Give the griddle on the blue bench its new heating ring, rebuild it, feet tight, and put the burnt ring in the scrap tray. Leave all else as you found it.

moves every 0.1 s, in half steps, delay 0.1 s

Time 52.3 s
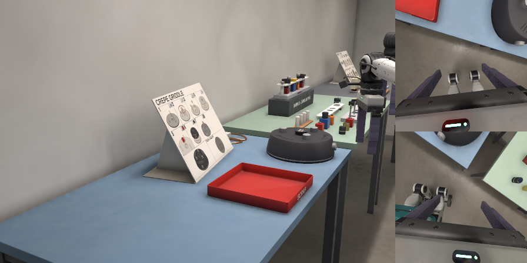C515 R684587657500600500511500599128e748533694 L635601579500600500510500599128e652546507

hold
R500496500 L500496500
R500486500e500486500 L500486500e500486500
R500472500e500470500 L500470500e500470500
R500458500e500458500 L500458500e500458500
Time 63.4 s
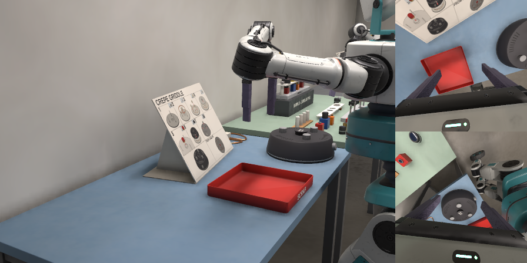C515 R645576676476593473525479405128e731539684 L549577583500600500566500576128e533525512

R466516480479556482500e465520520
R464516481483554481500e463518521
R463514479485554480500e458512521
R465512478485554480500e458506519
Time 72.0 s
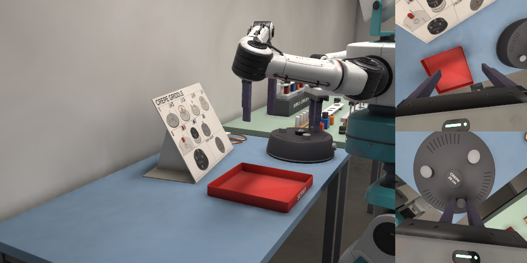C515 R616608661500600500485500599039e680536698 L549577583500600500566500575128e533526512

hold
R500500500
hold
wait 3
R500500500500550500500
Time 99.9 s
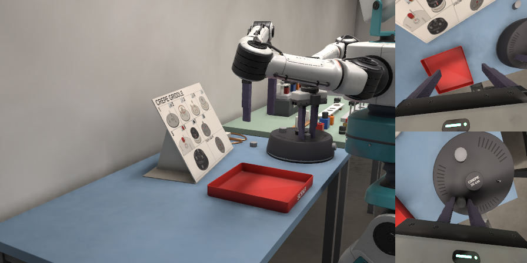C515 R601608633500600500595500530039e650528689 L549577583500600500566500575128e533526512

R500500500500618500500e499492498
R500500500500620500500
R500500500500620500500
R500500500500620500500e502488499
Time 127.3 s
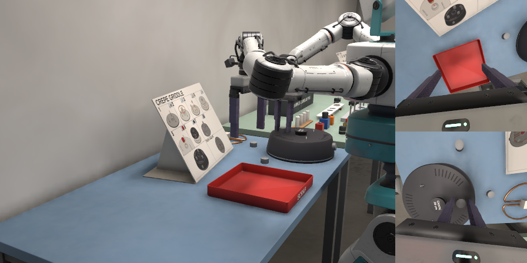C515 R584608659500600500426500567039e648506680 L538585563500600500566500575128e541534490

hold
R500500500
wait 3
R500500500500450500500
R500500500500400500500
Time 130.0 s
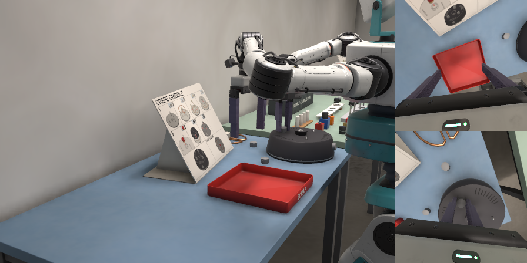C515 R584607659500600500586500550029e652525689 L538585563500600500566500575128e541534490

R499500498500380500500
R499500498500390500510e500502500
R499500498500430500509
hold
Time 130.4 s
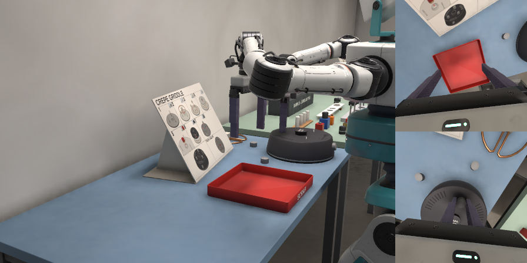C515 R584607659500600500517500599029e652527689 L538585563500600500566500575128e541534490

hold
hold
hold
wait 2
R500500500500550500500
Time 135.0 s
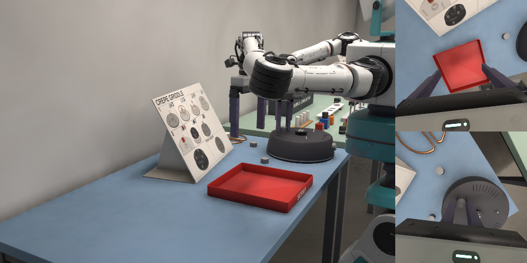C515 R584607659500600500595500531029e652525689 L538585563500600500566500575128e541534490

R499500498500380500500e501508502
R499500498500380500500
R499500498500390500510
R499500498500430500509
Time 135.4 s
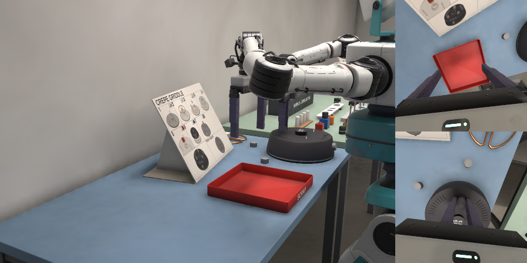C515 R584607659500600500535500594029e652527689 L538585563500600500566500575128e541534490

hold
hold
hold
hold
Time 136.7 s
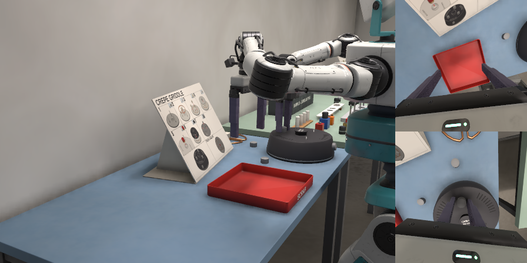C515 R584607659500600500582500557038e652526689 L538585563500600500566500575128e541534490

R500500500500620500500e499486496
R500500500500620500500
R500500500500620500500
R500500500500620500500
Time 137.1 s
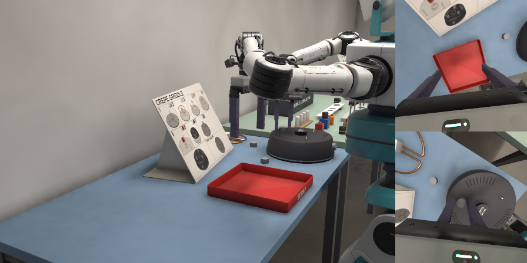C515 R584607659500600500595500470038e652523688 L538585563500600500566500575128e541534490

R500500500500618500500e498482494
R500500500500618500500
R500498500500620500500
R500500500500620500500
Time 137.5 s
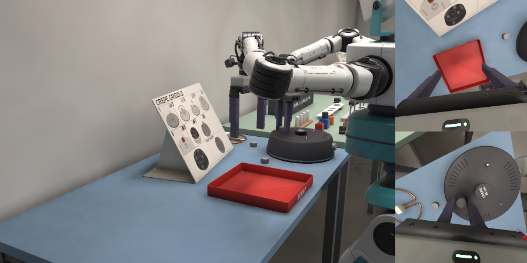C515 R584607659500600500536500407038e651520687 L538585563500600500566500575128e541534490

R500500500500620500500
R500500500500618500500e497478491
R500500500500618500500
R500500500502620499500
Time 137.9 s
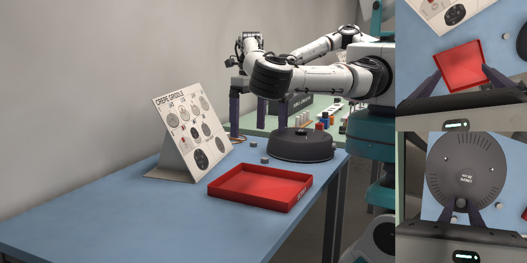C515 R584607659500600500450500413038e651517686 L538585563500600500566500575128e541534490

R500500500500620500500
R500500500500620500500
R500500500500620500500
R500500500500610500462e493474486
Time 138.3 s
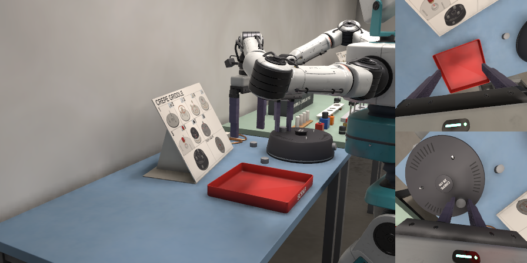C515 R584608659500600500401500486038e650513684 L538585563500600500566500575128e541534490

R500498500500568500500
hold
hold
R500500500500490500500
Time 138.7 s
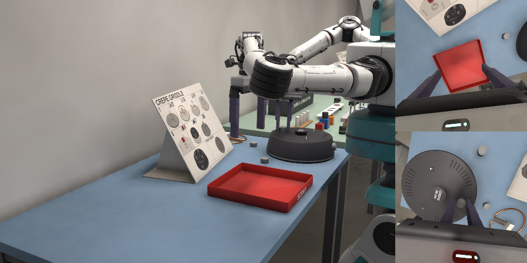C515 R584607659500600500404500527029e649510682 L538585563500600500566500575128e541534490

R500500500500450500500
R500500500500406500500
R500500500500384500500
R500500500500380500500
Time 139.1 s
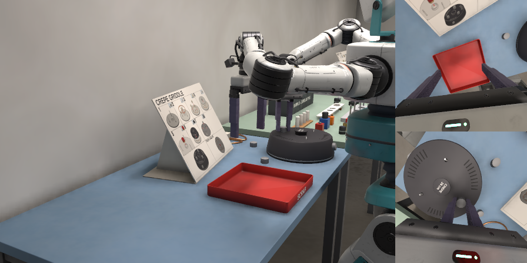C515 R584607659500600500402500480029e650512684 L538585563500600500566500575128e541534490

R498500501500380500500
R498500501500380500500
R498500501500380500500e502514506
R498500501500380500500
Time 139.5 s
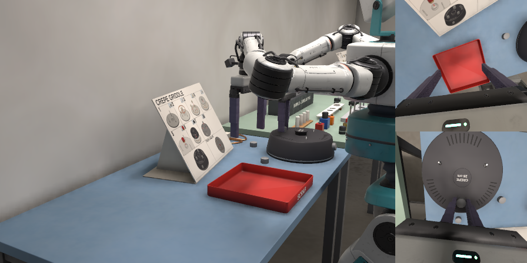C515 R585607659500600500455500410029e651517686 L538585563500600500566500575128e541534490

R497500499500382500500
R497500499500382500500
R497500499500380500500e501512504
R497500499500380500500
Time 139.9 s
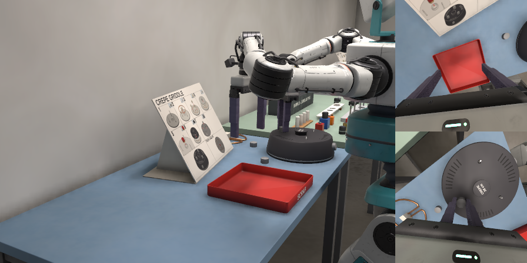C515 R585607659500600500542500409029e651521687 L538585563500600500566500575128e541534490

R497500499500380500500
R497500499500380500500
R499500498500380500500e501506502
R499500498498380501500
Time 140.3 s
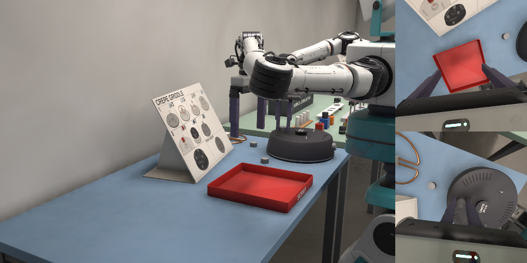C515 R584607659500600500597500476029e652524688 L538585563500600500566500575128e541534490

R499500498500380500500
R499500498500380500500
R499500498500380500500
R499498498499382498500e498508501
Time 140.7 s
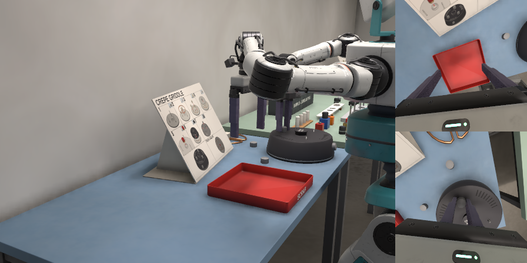C515 R584607659500600500579500562029e652526689 L538585563500600500566500575128e541534490

R499498498499382498500
R500498500500388500500
R500498500500430500500
R500498500500476500500
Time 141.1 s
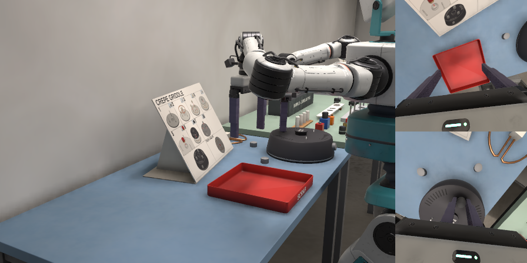C515 R584607659500600500508500600029e652528690 L538585563500600500566500575128e541534490

R500500500500496500500
hold
hold
R500476500500510500500e501482497
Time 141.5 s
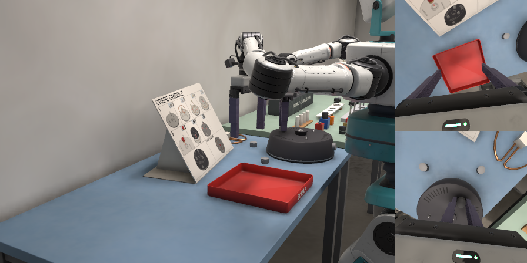C515 R584607659500600500504500600029e652528690 L538585563500600500566500575128e541534490

R494452496500522500500e500468494
R470444481500552500500e474468479
R442452465500582500500e445472462
R421472453500594500500e424480445
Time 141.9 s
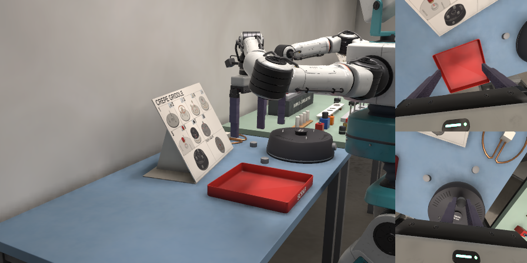C515 R580597656500600500532500595029e650523688 L538585563500600500566500575128e541534490

R412490447500596500500e419488435
R409504444501598502500
R412514447501598502500
R436548461501598502500
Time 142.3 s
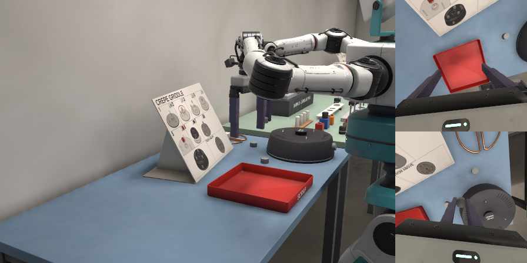C515 R561595645501600500587499549029e633521673 L538585563500600500566500575128e541534490

R461582478501596502500
R482596491501590504500
R496594499501584504500
R501586502501576502500
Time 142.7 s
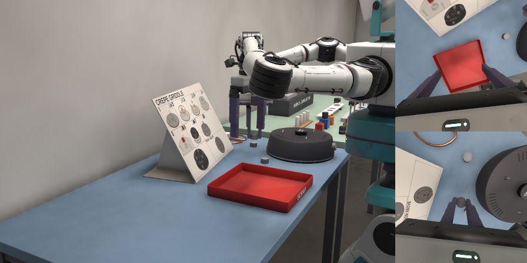C515 R554612640501600500598500482029e623528664 L538585563500600500566500575128e541534490

R500576500498564501500
R500554500500538500500
R501532502501512502516
R501516502
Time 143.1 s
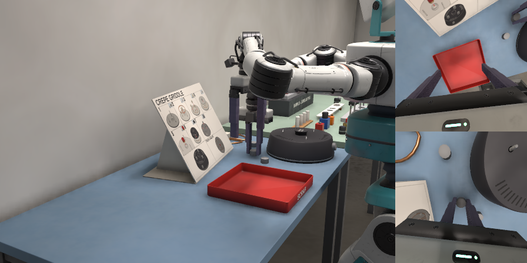C515 R554626640500600500584500446029e622536663 L538585563500600500566500575128e541534490

R503508501500500500500
R500504500
hold
hold
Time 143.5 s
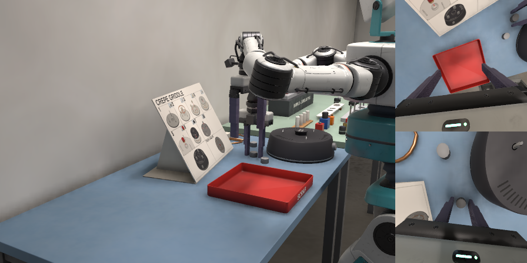C515 R554628640500600500584500446045e622537663 L538585563500600500566500575128e541534490

hold
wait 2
R500460500
R500418500
R500392500
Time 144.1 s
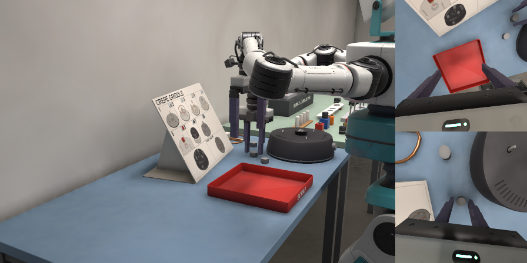C515 R554622640500600500584500446045e622536664 L538585563500600500566500575128e541534490

R505388502e514434504
R524396515
R548414530 L504500505500500500460
R572444545 L520496527500498500460
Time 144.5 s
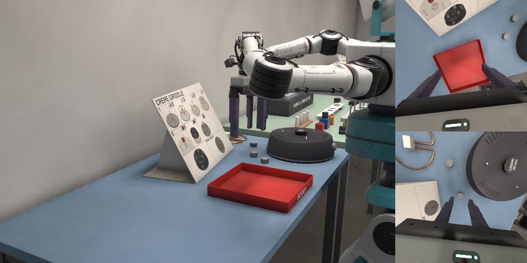C515 R557599642499600500584501446045e626522666 L538585563500600500566500576128e541533490

R589470556 L538490555500496500460
R597488562 L553490575500494500460e467476577
R598496564 L560494583500494500467e468472591
R599500561 L563498586500494500500e472472598
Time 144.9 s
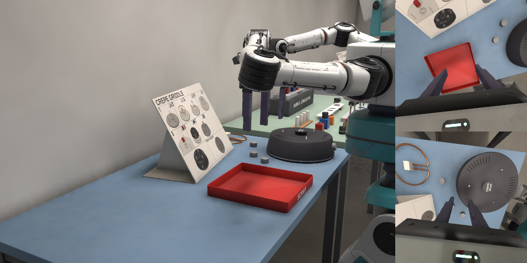C515 R576593655499600500584501446045e643514680 L547583576500600500563500578088e536531501

R599502561e598494545 L563498586500494500500e479478605
R597504562e600498538 L561498587502494499500e488480608
R597502562 L562500589502494499500
R599502561 L563500586502492499500
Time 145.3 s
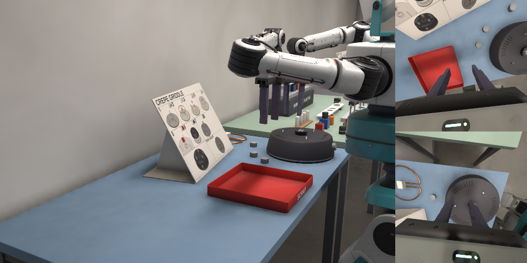C515 R597592668499600500584501446045e665513691 L561583595500600499559501581067e531525524

R599502561 L563500586502492499500
R597502562 L561500587502494499500
R597502560e606524502 L561502587502494499500
R597502562e607524493 L561506587502494499500
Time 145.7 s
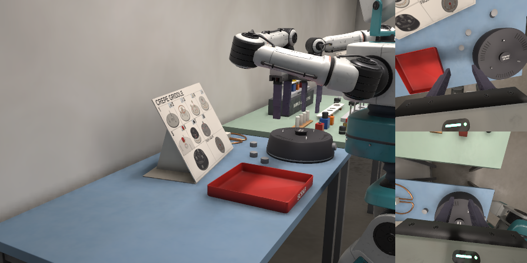C515 R618593681499600500584501446045e690518695 L574583614500600499555501584067e534522548

R597502560 L563508586502494499500
R597504560 L563510586502494499500e550494591
R597504562 L561516587502494499500e554496585
R597506562 L559524586502494499500
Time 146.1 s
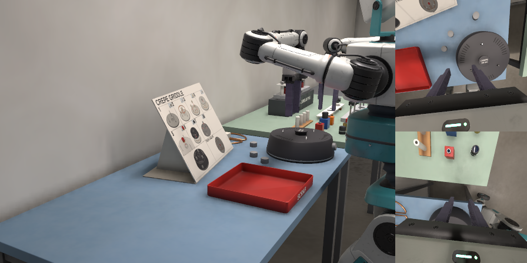C515 R640593694499600500584501446045e713525693 L588585633500600499551501586067e543521570

R595508561 L557534580502494499500
R586514555 L546552567503494501500
R572518545 L534566550503494501500
R541512526 L515556526
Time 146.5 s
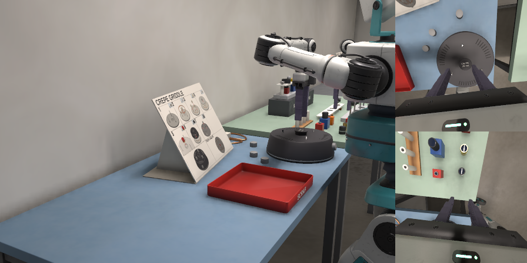C515 R659596707499600500584501446045e730535685 L599594649500600499546501589067e556524586

R511504509 L503536508
L498516501
R500500500
hold
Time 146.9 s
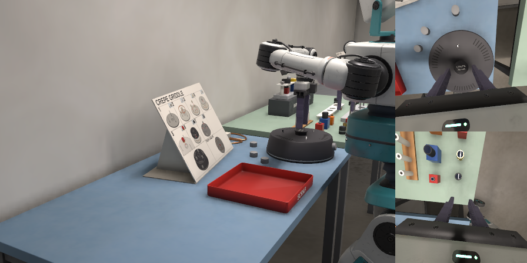C515 R662597709500600500584500446045e733538683 L601601651500600500546500589067e558529589

hold
hold
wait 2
L498520501
L494536502
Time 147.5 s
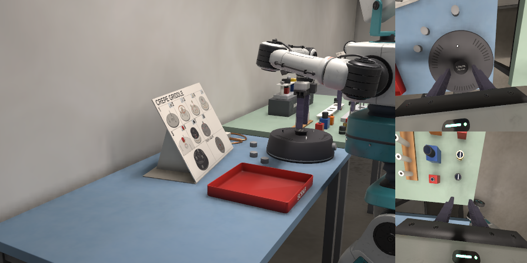C515 R662597709500600500584500446045e733538683 L601601651500600500546500589067e558529589

L496536501e497512499
L498524501500500500460
L502512499500500500460
L500506500500500500460
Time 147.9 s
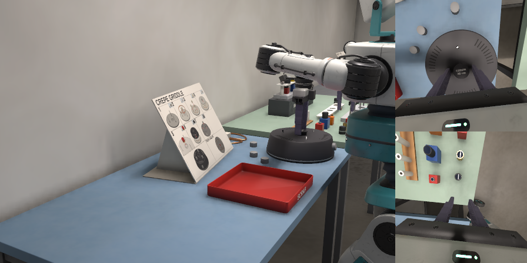C515 R662597709500600500584500446045e733538683 L600607651500600500546500589067e558532590

L500504500
L500502500500500500460
L500502500500500500490
L500502500500500500490
L500502500500500500490
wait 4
L500464500
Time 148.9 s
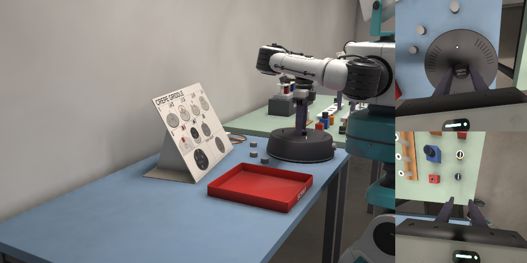C515 R662597709500600500584500446045e733538683 L600608651500600500546500589049e558532590

L500426500
L500396500
L496392493e499446485
L473424465e473458463
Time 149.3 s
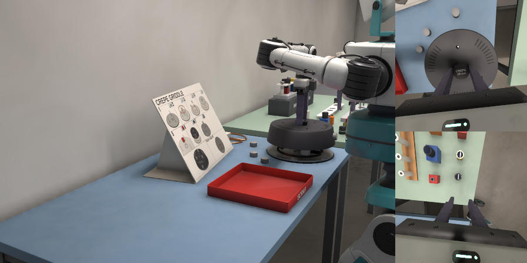C515 R662597709500600500584500446045e733538683 L600595651500600500546500589049e558526589

L451466430e443478437
L436490412e428494419
L436492410e432500413
L438496411e442500412
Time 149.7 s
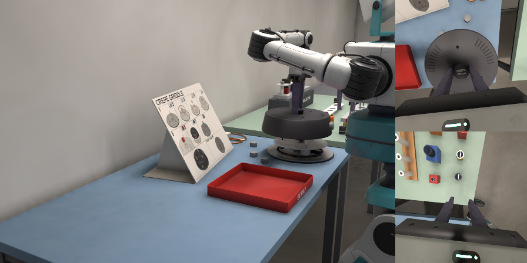C515 R662597709500600500584500446045e733538683 L591585638500600501546499589049e548520577

L438496411e449502407
L437496409e454506404
L437498409e461508397
L438500411e468512395
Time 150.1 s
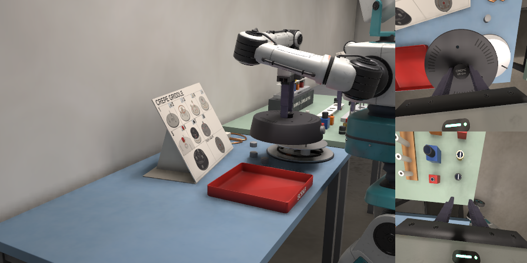C515 R662597709500600500584500446045e733538683 L577584619500600501546500589049e536521556

L436498412e478510391
L436498412
L437498409
L437498409
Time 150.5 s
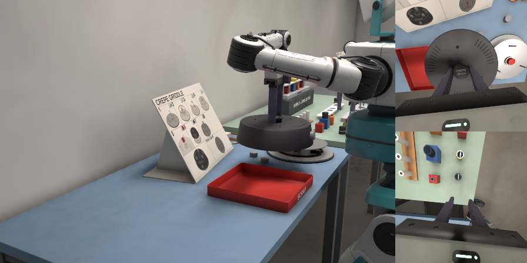C515 R662597709500600500584500446045e733538683 L564584600500600501546500589049e531524532

L438498411
L436498412
R500500500 L436498412
L438498411
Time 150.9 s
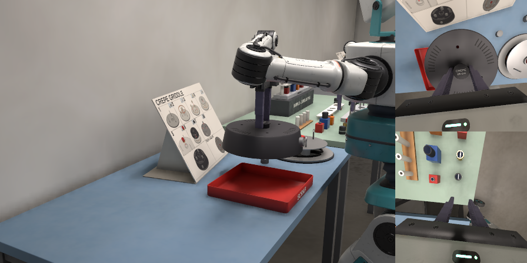C515 R662597709500600500584500446045e733538683 L550584580500600501546500589049e534529508

L438498411
L436498412
L436498412
L436498412
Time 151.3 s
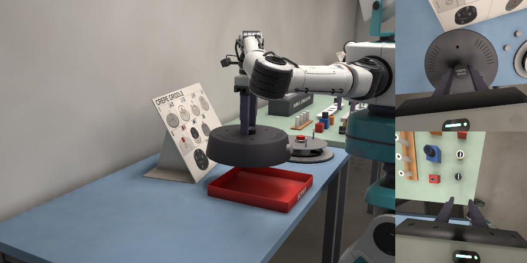C515 R662597709500600500584500446045e733538683 L537584561500600500546500589049e542534488

L434498413
L428498419
L422498425
L414498434
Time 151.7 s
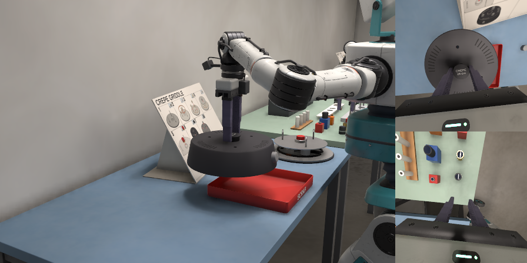C515 R662597709500600500584500446045e733538683 L522584542500600500546499589049e551538476

L405496446
L397496465
L392498482
Re502500499 L391498501e455482555
